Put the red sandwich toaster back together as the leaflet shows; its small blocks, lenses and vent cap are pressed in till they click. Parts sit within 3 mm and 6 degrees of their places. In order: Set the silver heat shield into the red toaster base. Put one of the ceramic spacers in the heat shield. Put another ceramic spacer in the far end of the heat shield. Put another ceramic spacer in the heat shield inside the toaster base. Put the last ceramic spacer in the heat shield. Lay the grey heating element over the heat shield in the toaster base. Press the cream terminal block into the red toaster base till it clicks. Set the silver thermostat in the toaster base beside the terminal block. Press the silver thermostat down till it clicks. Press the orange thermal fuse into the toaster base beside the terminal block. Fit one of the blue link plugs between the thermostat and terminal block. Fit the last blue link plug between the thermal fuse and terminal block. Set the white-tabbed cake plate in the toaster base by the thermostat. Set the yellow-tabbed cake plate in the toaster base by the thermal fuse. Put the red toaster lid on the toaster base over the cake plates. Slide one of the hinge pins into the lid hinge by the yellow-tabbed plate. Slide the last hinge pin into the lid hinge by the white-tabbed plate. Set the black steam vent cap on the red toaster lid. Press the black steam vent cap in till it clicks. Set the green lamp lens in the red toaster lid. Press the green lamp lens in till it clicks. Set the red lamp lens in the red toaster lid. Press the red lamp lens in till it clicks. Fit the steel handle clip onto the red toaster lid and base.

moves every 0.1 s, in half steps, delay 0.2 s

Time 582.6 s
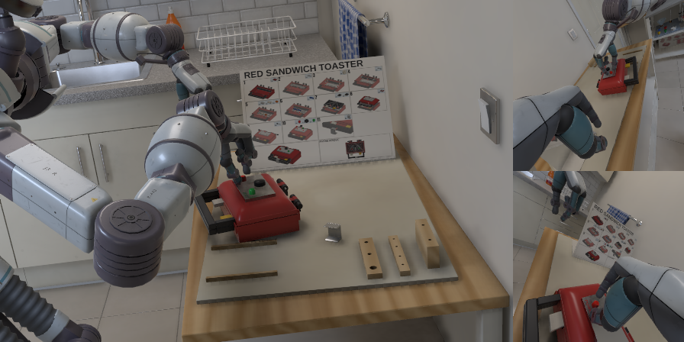C520 R474654664510599513551484585012t521535652i523581655m509555587e431627526 L442640738499600501426499567009t522463653i523421655m508446593e328581815

R502498500496500504500
R504492502491500507500t500498501
R506488504491500509500t500500501
R506488504491500509500t500503500
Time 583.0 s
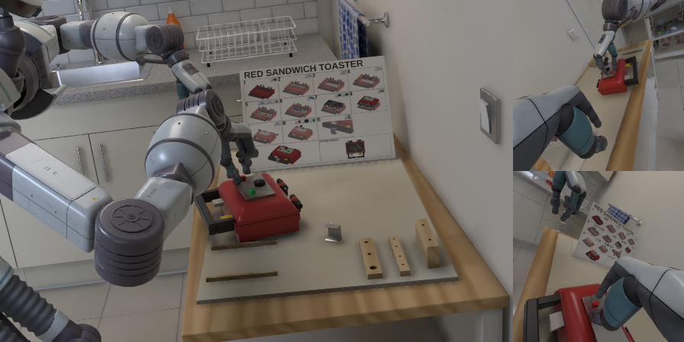C520 R474654664509599511551485585013t521534653i523580655m509554592e432626526 L442640738499600501426499567009t522463653i523421655m508446593e328581815

R502492502494500506500
hold
hold
R500498500
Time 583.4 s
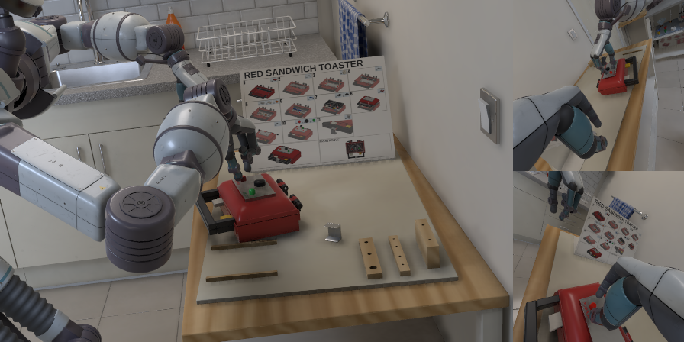C520 R475652664503600506552493585012t521535654i523580655m509555593e436623530 L442640738499600501426499567009t522463653i523421655m508446593e328581815

Rt500501500
hold
Rt500504499i500498500
Rt500506499i501496500
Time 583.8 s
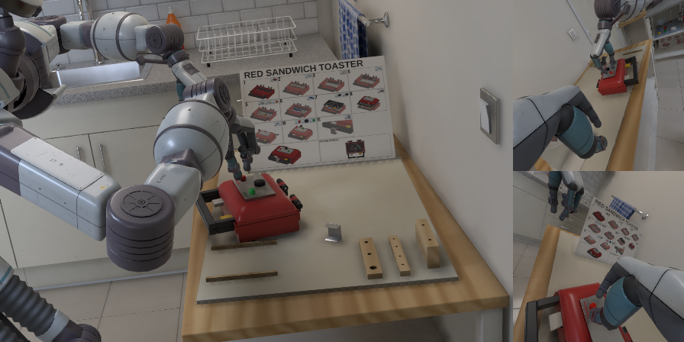C520 R475651664503600506552494585011t521536654i523580655m509555593e437622530 L442640738499600501426499567009t522463653i523421655m508446593e328581815

Rt500505500
Ri501496500
Rt500503500i500496500
Rt500504500i500496500
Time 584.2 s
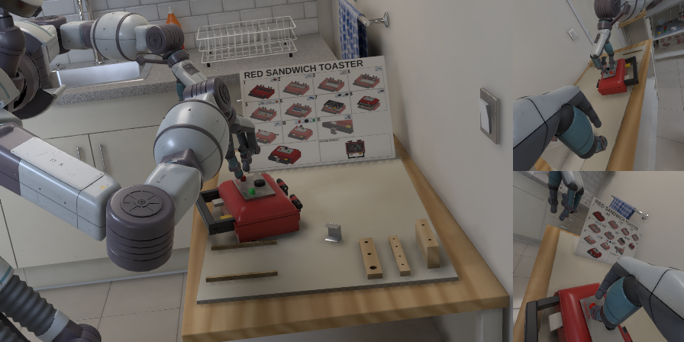C520 R475651664503600506552494585004t522541653i524577655m509555593e437622530 L442640738499600501426499567009t522463653i523421655m508446593e328581815

Rt500505500i500496500
Rt500504500i501496500
Rt500504500i501496500
Rt500504500i501496500
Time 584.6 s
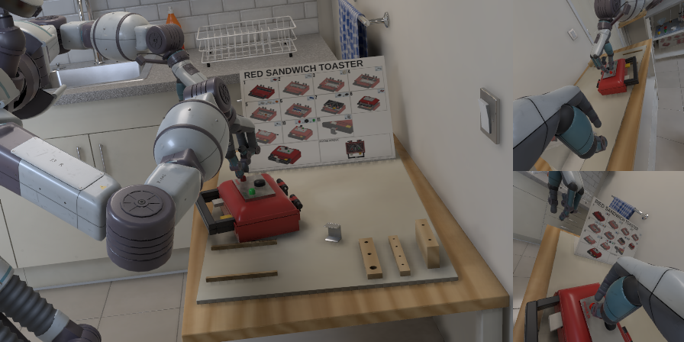C520 R475651664503600506552494585000t522545653i524572655m509555593e437622530 L442640738499600501426499567009t522463653i523421655m508446593e328581815

Rt500504500i500496500
Rt500504500i500496500
R500502500t500508497i501492497m500500499
R500506500t502524490i504477490m500500496
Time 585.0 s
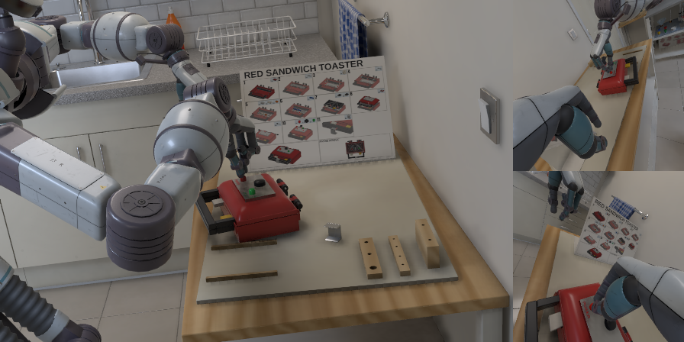C520 R475651664503600506552494585000t522549653i525568655m509555593e437622530 L442640738499600501426499567009t522463653i523421655m508446593e328581815

R500510500t502523491
R500512500t501514495i501486495m500500496
R500514500t500506498i498494498m500500496
R500518500t500505498i498494498m500500496
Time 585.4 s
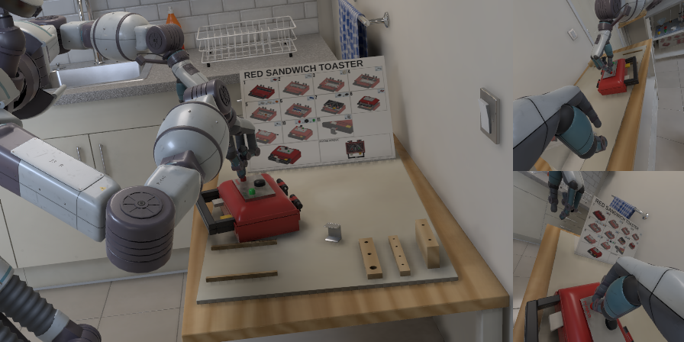C520 R475652664503600506552493585000t522553652i529565655m509555589e436623530 L442640738499600501426499567009t522463653i523421655m508446593e328581815

R502522500t501511496i501487495m500500496
R502526500t501507498i501491497
R502530500t501505499i500493498m500500501
R504534500i501493498m500500503
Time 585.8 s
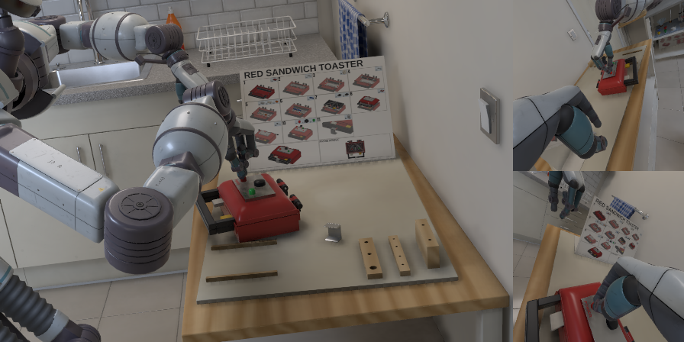C520 R474653664504600506552493585000t520553652i525567655m509555584e436624530 L441640738500600501426499567009t522463653i523421655m508446593e328581815

R504538500m500500504
R504542500
R506546500m500500502
R506504500
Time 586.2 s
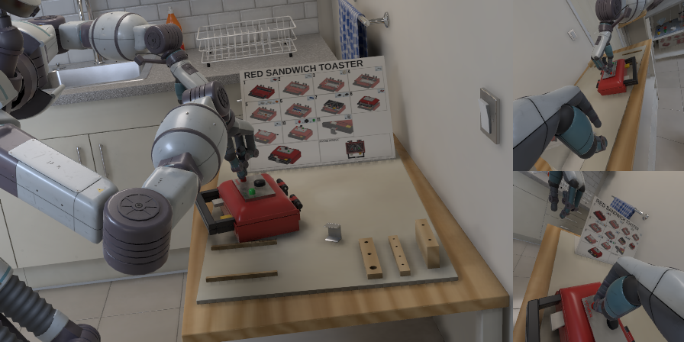C520 R474653664504600506552493585000t520553652i525568655m509555587e436624530 L441639738500600501426499567009t522463653i523421655m508446593e328580815

hold
hold
Rt502506498
Rt501507498i501491497
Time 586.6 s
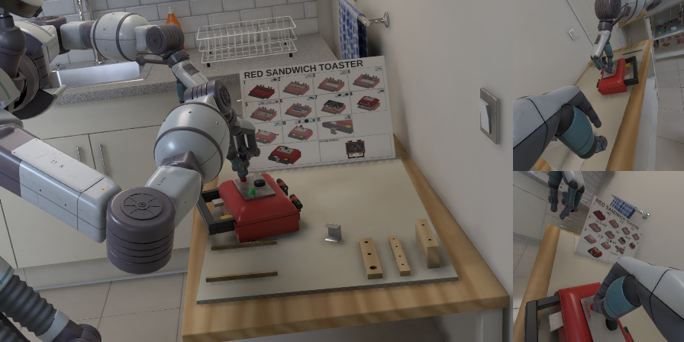C520 R475653665503600505552494585000t521552653i525567655m509555588e436624530 L442640738499600500426499567009t522463653i523421655m508446593e328581815

Rt502508498i502490497
Rt502506499i501493498
Rt501493502i499509502
Rt499471504i497530503m500500502
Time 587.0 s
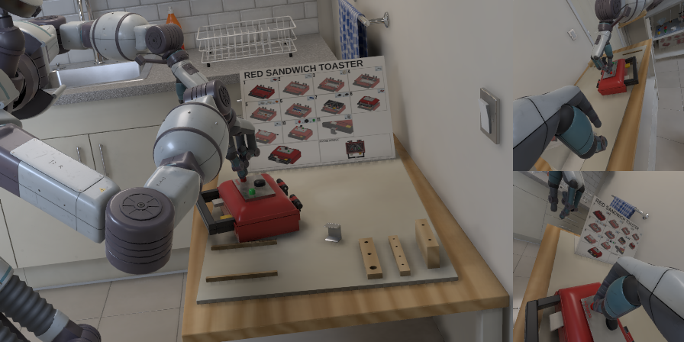C520 R475653664503600506552493585000t520552653i525567655m509555588e436624530 L442640738500600501426499567009t522463653i523421655m508446593e328581815

Rt497446502i497547501m500500504
Rt499448502i499547497
Rt503461496i500530496
Rt503478495i500517495
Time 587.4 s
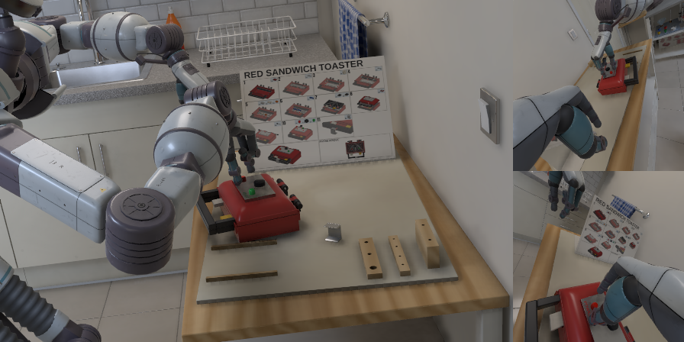C520 R475654664503600505552494585042t518516657i522604658m509555591e436624530 L442640738499600501426499567009t522463653i523421655m508446593e328581815

hold
L500502500
hold
hold
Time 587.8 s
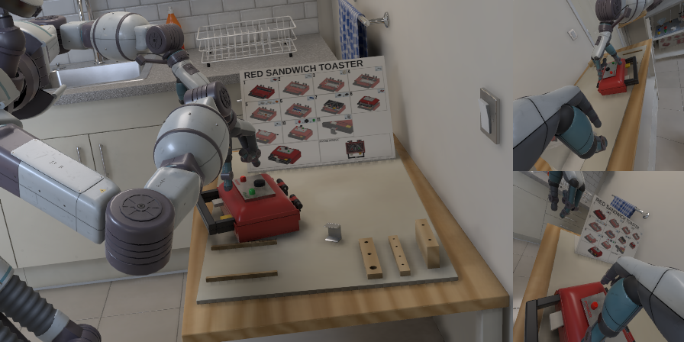C520 R475654664503600506552494585081t521487652i522624655m509555592e436624530 L442640738499600501426499567009t522463653i523421655m508446593e328581815

hold
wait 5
R502486496t500507502i499499500
R507474492500504502500t500511502i499496500
R517480483500516500500t500513502i500493500
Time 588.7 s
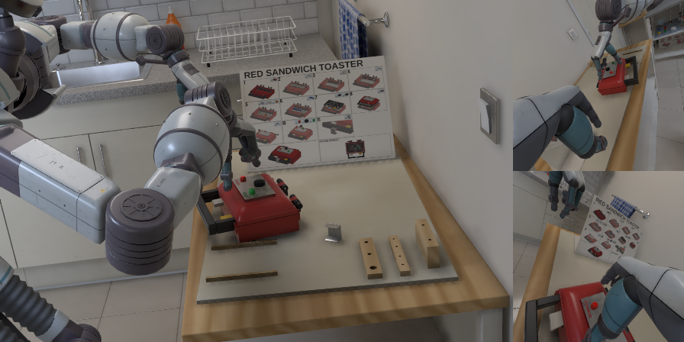C520 R475653664503600506552494585082t521486652i522624655m509555592e436624530 L442640738499600501426499567009t522463653i523421655m508446593e328581815

R526496476500526500500t500512500i500493499
R533508468500532502500t500510499
R537510467500534500500t500509500i500495499
R539512465498536500500t500509500i500493500e493502491
